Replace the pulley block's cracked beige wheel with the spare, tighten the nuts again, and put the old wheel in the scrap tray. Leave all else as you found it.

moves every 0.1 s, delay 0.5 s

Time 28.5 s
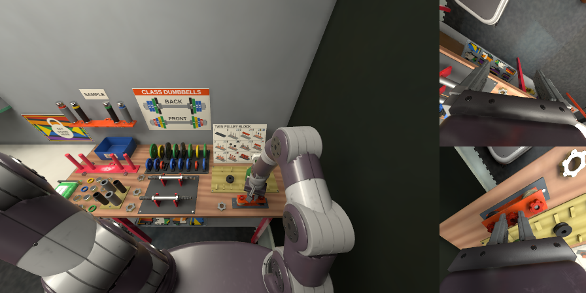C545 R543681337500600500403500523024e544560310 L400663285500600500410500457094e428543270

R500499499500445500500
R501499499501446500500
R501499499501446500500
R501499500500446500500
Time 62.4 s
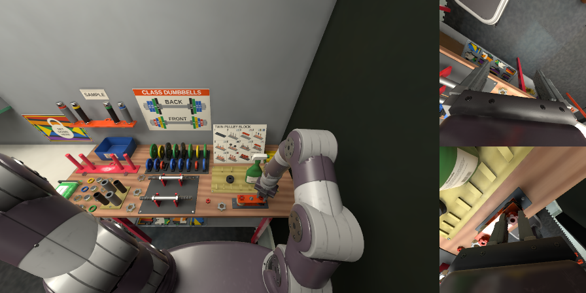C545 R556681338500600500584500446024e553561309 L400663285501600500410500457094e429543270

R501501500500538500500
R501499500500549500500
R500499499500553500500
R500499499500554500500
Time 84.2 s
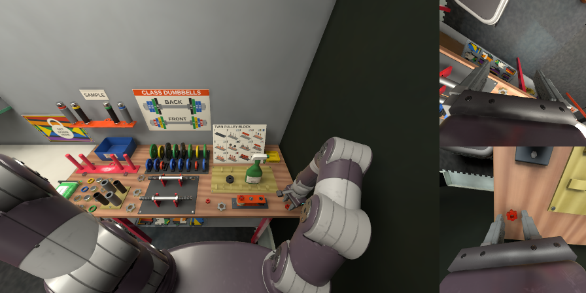C545 R590688332500600500471500596038e575568308 L400663285500600500410500457094e428544270

R447495504500507501500
R447497504500506501500
R449498503500506502500
R453498503500507502500
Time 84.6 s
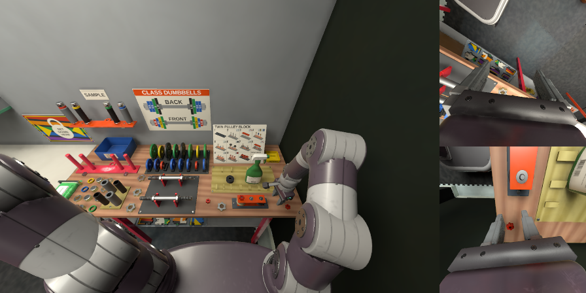C545 R571678334501600500480500598038e562559305 L400663285500600500410500457094e429544270

R462503502500507501500
R475511501500506501500
R487516501500504501500
R495516500500502501500
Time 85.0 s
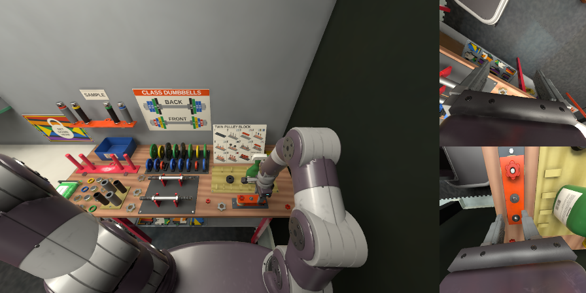C545 R548676336501600500490500600038e547557304 L400663285500600500410500457094e429544270

R499511499
R501504499501500501500
hold
hold
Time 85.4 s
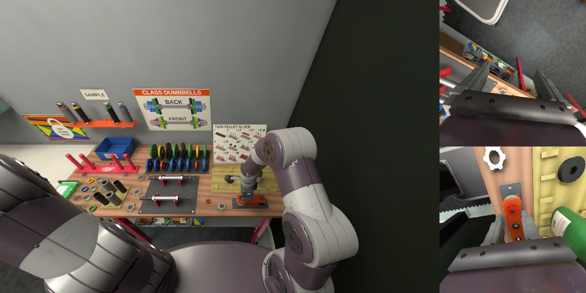C545 R532677337501600500500500600038e538559306 L400663285500600500410500457094e429544270

hold
hold
R500500499500500500462
hold
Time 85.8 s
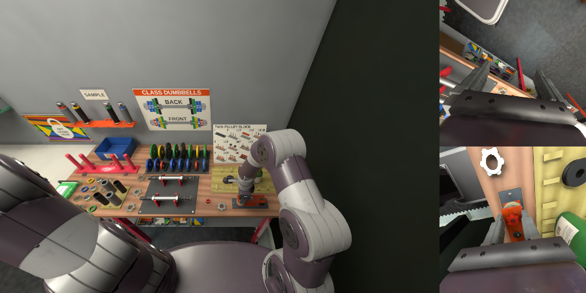C545 R530682337500600500502500600038e536562309 L400663285500600500410500457094e429544270

hold
R501499499
R501499499500494500500
R501499499500483500500
R501499499500469500500
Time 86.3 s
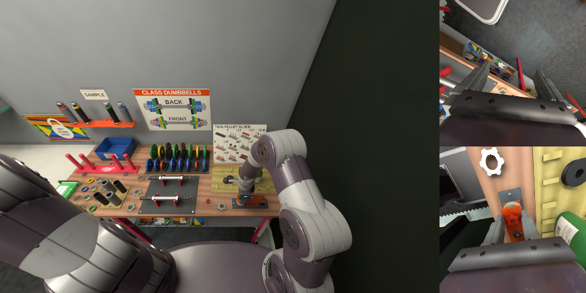C545 R530682337500600500502500600038e536562309 L400663285501600500410500457094e429544270

R501499500500456500500
R501499500500449500500
R501499500500447500500
R501499500501446500500
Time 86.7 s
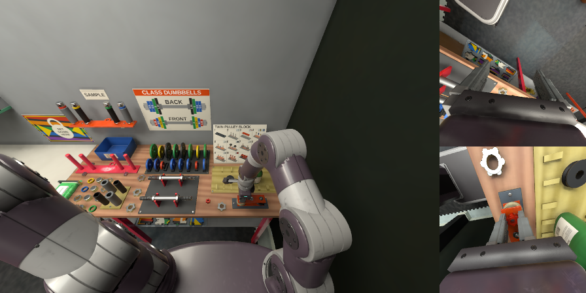C545 R530682337500600500499500600024e536562309 L400663285501600500410500457094e429544270

R500499500501447500500
R500499500501447500500
R500499500501447500500
R500499500500447500500
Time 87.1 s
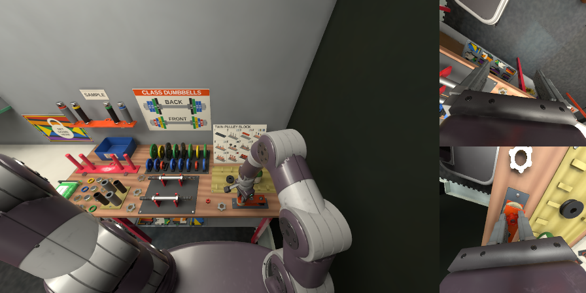C545 R530682337500600500442500581024e536563309 L400663285501600500410500457094e429544270

R500499500500447500500
R500499500501446500500
R500499499501447500500
R500499499500447500500
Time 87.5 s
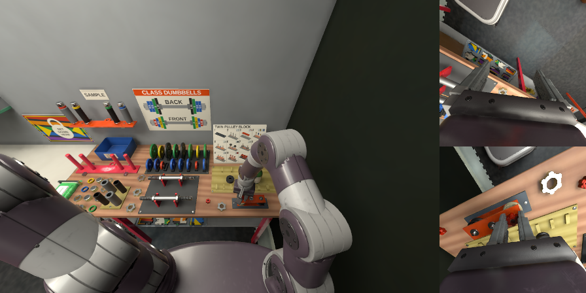C545 R530682337500600500401500513024e536563309 L400663285500600500410500457094e429544270

R500499500500447501500
R500499499500447501500
R499499499500447500500
R499499499500447500500
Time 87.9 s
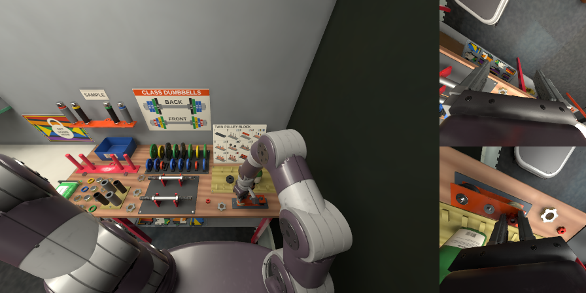C545 R530682337500600500423500436024e536563309 L400663285500600500410500457094e429544270

R500499499500447501500
R500499499500447501500
R500499498500447500500
R500499498500447500500
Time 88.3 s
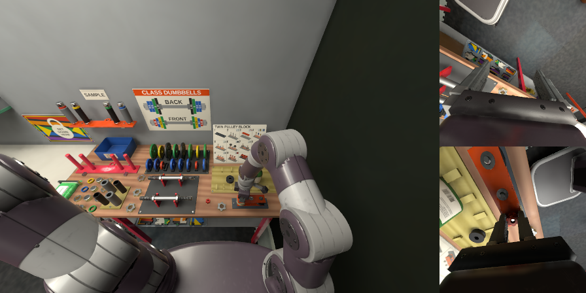C545 R530682337500600500493500400024e536562309 L400663285500600500410500457094e429544270

R500499498500447500500
R500499498500459500500
R500499498499480501500
hold
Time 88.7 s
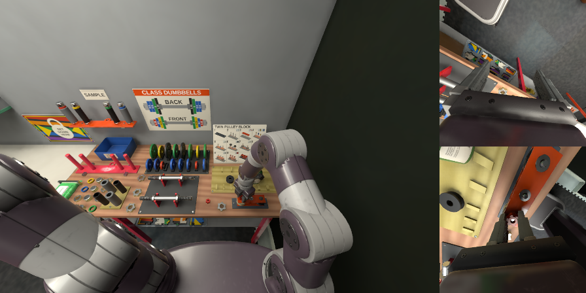C545 R530682338500600500568500426024e536563308 L400663285500600500410500457094e429544270

hold
R500499498500501500500
hold
hold
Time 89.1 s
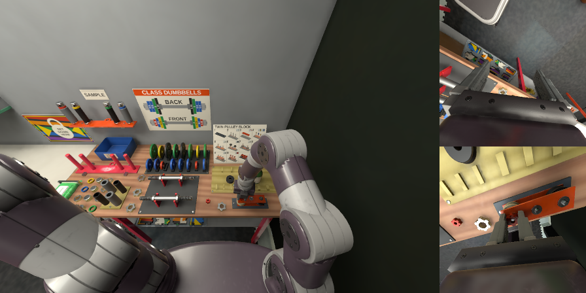C545 R530682337500600501600500491024e536562308 L400663285500600500410500457094e429544270

hold
R500499498499511501511
R500499498499525501500
R500499499500539500500
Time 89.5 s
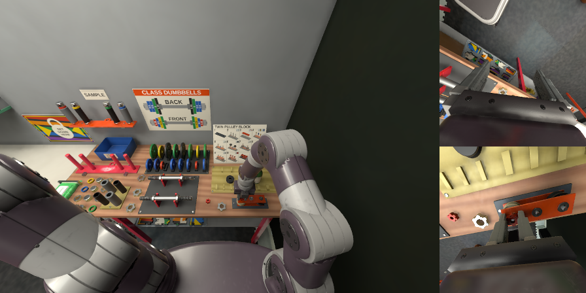C545 R530682337500600500600500496024e536562308 L400663285500600500410500457094e429544270

R501499500500548500500
R501499500500553500500
R501500500500554500500
R500500499500554501500
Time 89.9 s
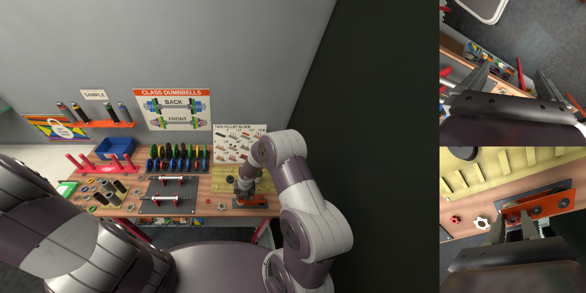C545 R530682337500600500599500484035e536562308 L400663285500600500410500457094e429544270

R500499499500555501500
R501499499500553500500
R501499499500554500500
R501500499500554500500
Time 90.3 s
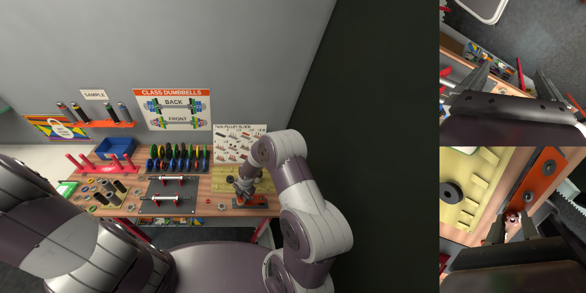C545 R530682337500600500562500422035e536562308 L400663285501600500410500457094e429544270

R501500500500554501500
R500499500500554501500
R500499499499554500500
R501499499499553500500
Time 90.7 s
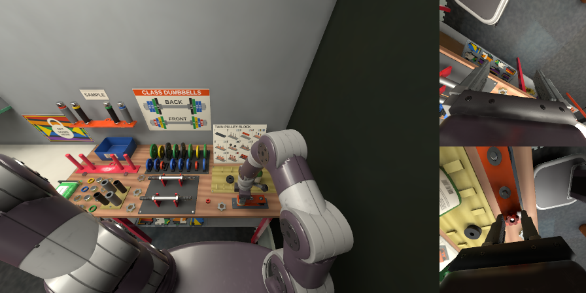C545 R530682337500600500484500401035e536562308 L400663285501600500410500457094e429544270

R501499500500554501500
R501500500501554501500
R501500499500554500500
R500499499500554500500
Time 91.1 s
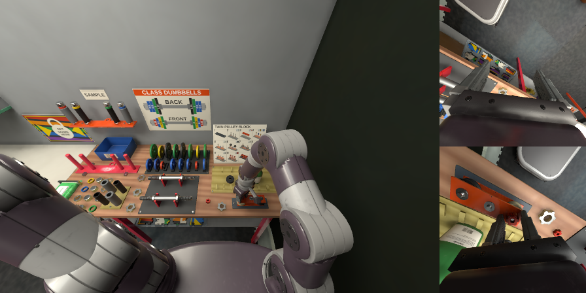C545 R530682337500600500416500446035e536562308 L400663285500600500410500457094e429544270

R500499499500554500500
R501500499500553501500
R501500500500554501500
R500499500500554500500
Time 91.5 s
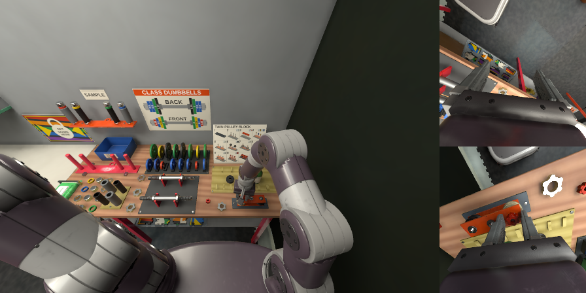C545 R530682337500600500403500525035e537562308 L400663285501600500410500457094e429544270

R500499499500554500500
R501499499500554501500
R501499499500551501500
R501500499500535500500
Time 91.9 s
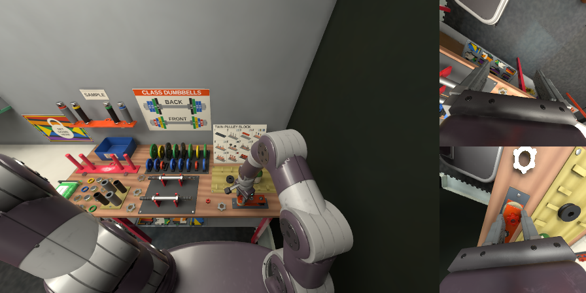C545 R530682337500600500453500588035e537562308 L400663285501600500410500457094e429544270

R500500500500517500500
R500499500500507500500
hold
hold
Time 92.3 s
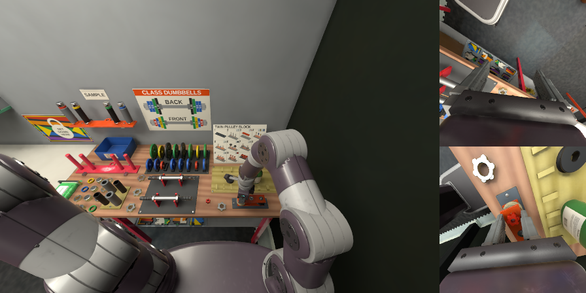C545 R530682337499600500533500594035e537562308 L400663285501600500410500457094e429544270

R501500499500499500465
hold
hold
hold
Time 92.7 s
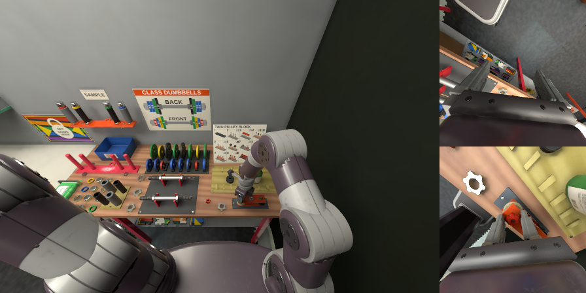C545 R530682337500600500556500583035e537562308 L400663285501600500410500457094e429544270

R501499499501498500500
R501499499501489500500
R501499500500476500500
R501499500500462499500
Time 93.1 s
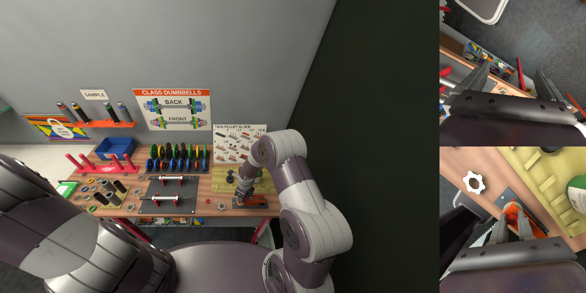C545 R530682337500600500555501583024e537562309 L400663285501600500410500457094e429544270

R500499500501451499500
R500499500501447500500
R501499500500446500500
R500499500500446500500
R500499500501446500500
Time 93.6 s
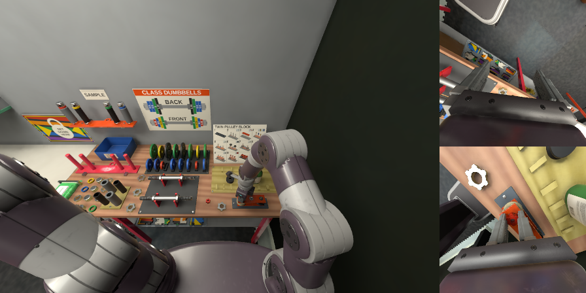C545 R530682337499600500539501592024e537562309 L400663285501600500410500457094e429544270

R500499500501445501500
R500499500500445501500
R500499500500445500500
R499499500500445500500
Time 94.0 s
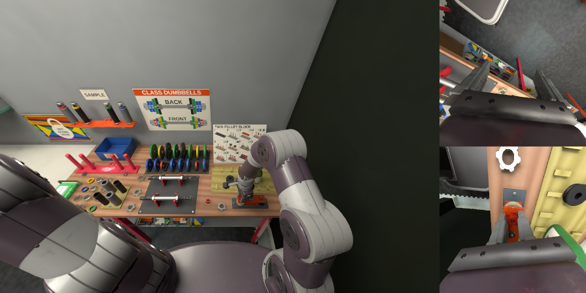C545 R530682337500600500462500592024e536562308 L400663285500600500410500457094e429544270

R499499499500446501500
R499499499500446501500
R499499499500446501500
R499499499500445501500
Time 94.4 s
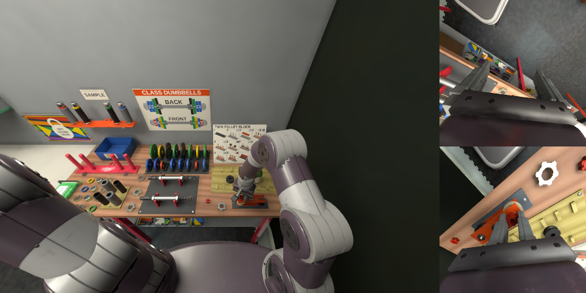C545 R530682337500600500406500534024e536562308 L400663285500600500410500457094e429544270

R500499499500446501500
R500499498500446501500
R499499498500446500500
R499499498499446500500
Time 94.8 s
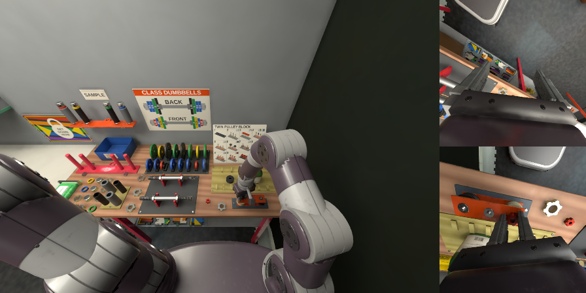C545 R530682337501600500412501453024e536562308 L400663285500600500410500457094e429544270

R500499498499445500500
R500499498499445500500
R500499498499445500500
R500499498500445500500
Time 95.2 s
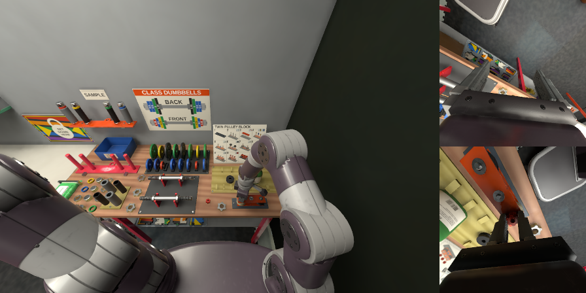C545 R530682338500600501477501403024e536562308 L400663285500600500410500457094e429544270

R501499498500445500500
R501499498499449500500
R501499499499469500500
R501499499500490500500
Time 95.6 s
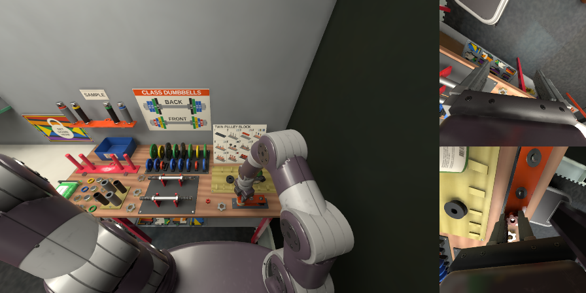C545 R530682338500600500556500417024e536562308 L400663285500600500410500457094e429544270

hold
hold
R501499499500511500511
R501499499500524500500
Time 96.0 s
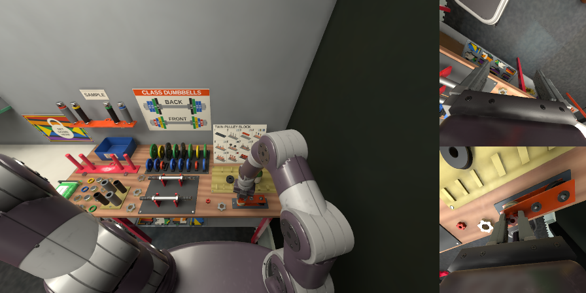C545 R530682337500600500599500485024e537562308 L400663285501600500410500457094e429544270

R500499499499537500500
R500499499499548500500
R501500499500553500500
R501500500500554500500
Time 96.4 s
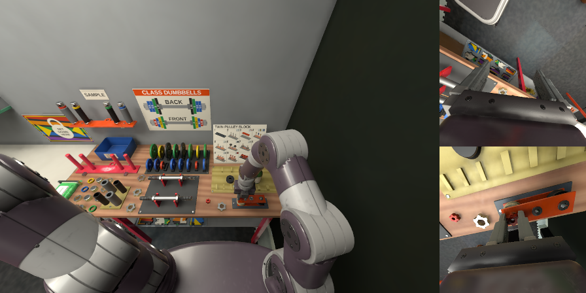C545 R530682338499600500600501493024e537562308 L400663285501600500410500457094e429544270

R501499500500554500500
R500499499500554500500
R500499499500554500500
R501499499500554500500
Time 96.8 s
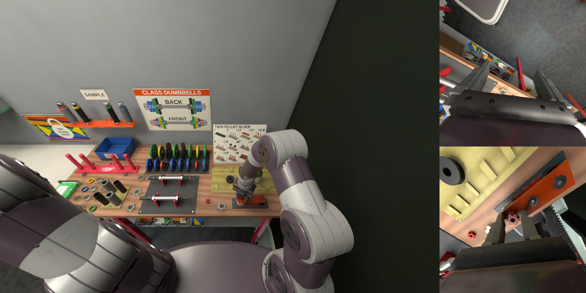C545 R530682337499600500582500443035e537562308 L400663285501600500410500457094e429544270

R501499500500554501500
R501500500500554501500
R501500499500554500500
R500499499499554500500
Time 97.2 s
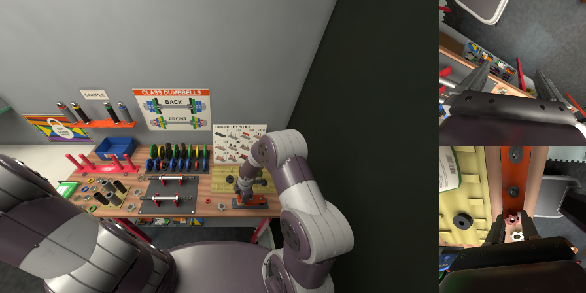C545 R530682337500600500514500401035e536562308 L400663285501600500410500457094e429544270

R500499499500554501500
R501500500500553501500
R501500500500554501500
R501499499500554500500
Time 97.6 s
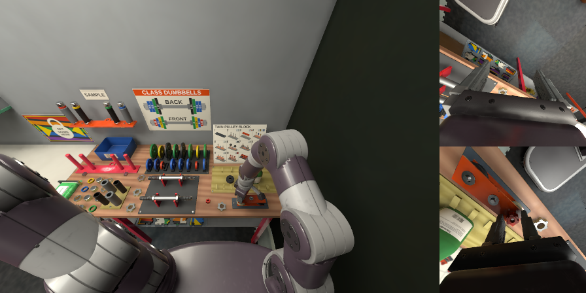C545 R530682337500600500436500423035e537562308 L400663285501600500410500457094e429544270

R500499499500554500500
R500499500500554500500
R501499500500555501500
R501500499500554501500
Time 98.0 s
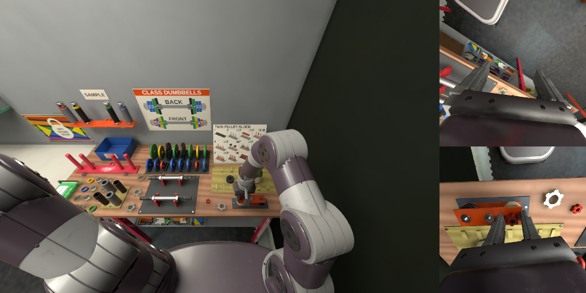C545 R530682337500600500400500495035e537562308 L400663285501600500410500457094e429544270

R501500499500553500500
R500499499500554500500
R500499499500554500500
R501499499500551500500
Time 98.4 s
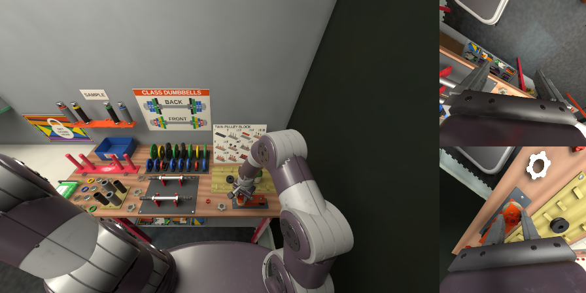C545 R530682337500600500429500571035e536562308 L400663285501600500410500457094e429544270

R501499500500534501500
R500500500500517501500
R500500500501507500500
hold
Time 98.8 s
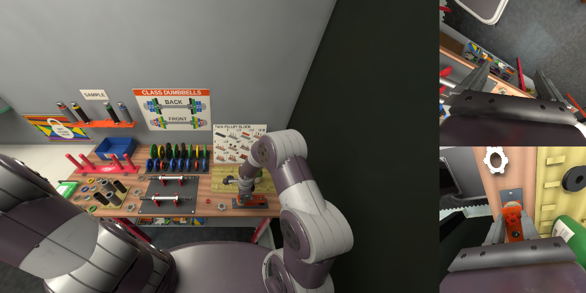C545 R530682337500600500505500600035e536562308 L400663285500600500410500457094e429544270

R501499499
hold
R501499499500500500465
hold
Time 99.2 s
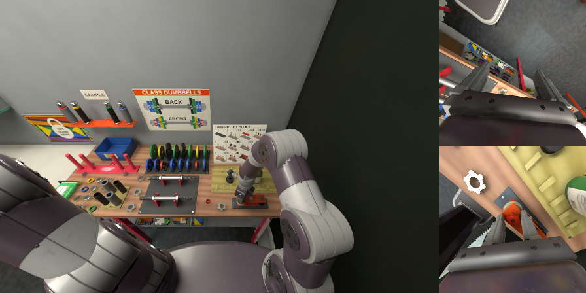C545 R530682337499600500556501583035e537562308 L400663285501600500410500457094e429544270

hold
hold
R501500499500498500500
R501500499500488500500
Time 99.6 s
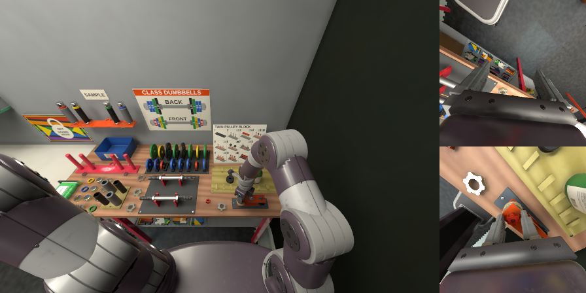C545 R530682337500600500557500582035e537562308 L400663285501600500410500457094e429544270

R501499499500476500500
R501499499500462499500
R500499499500451499500
R500499500500446500500
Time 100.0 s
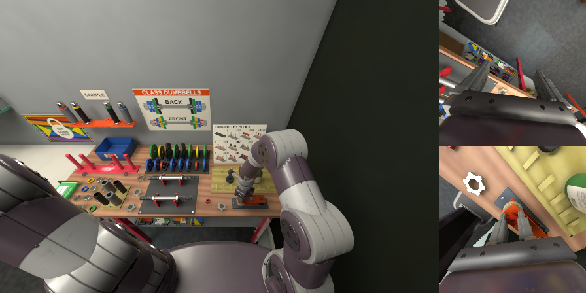C545 R530682337500600500557500582024e537562308 L400663285501600500410500457094e429544270

R501499500500445500500
R501499500500446500500
R500499500501445500500
R500499500501445500500
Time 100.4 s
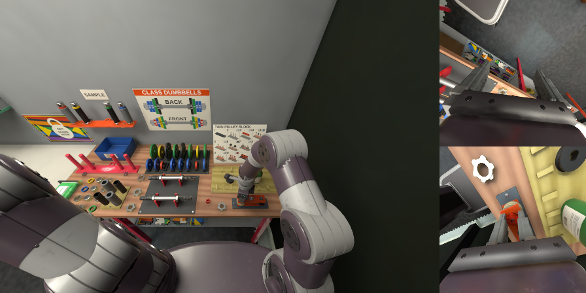C545 R530682337500600500515500599024e537562308 L400663285501600500410500457094e429544270

R500499500500445500500
R500499500500445500500
R500499499501446501500
R500499499501446501500
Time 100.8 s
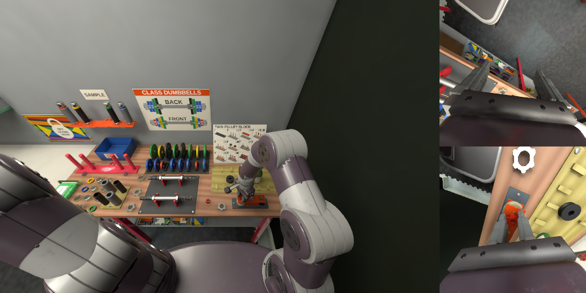C545 R530682337500600500437500578024e537562308 L400663285501600500410500457094e429544270

R500499499500445500500
R499499499500445500500
R499499499500445501500
R500499499500445501500
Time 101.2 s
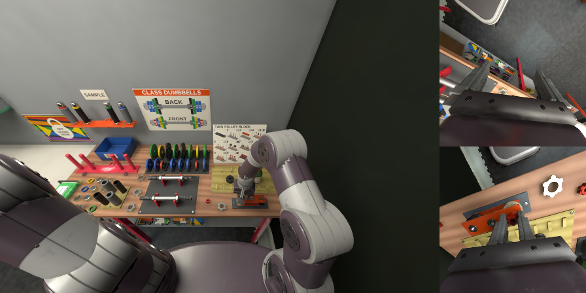C545 R530682337501600500400501504024e536562308 L400663285500600500410500457094e429544270

R500499499500446500500
R499499499500446500500
R500499499500445500500
R500499499500446501500
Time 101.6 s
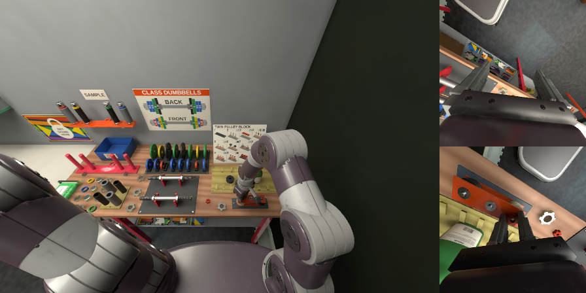C545 R530682337501600500430501429024e536562308 L400663285500600500410500457094e429544270

R500499499500445500500
R500499498500445500500
R500499498500446500500
R500499499500446500500
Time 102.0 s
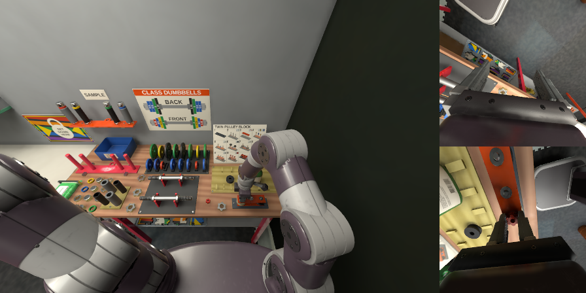C545 R530681338501600500506500400024e536562308 L400663285500600500410500457094e429544270

R500499499499449500500
R500499499500469500500
R500499498500489500500
hold
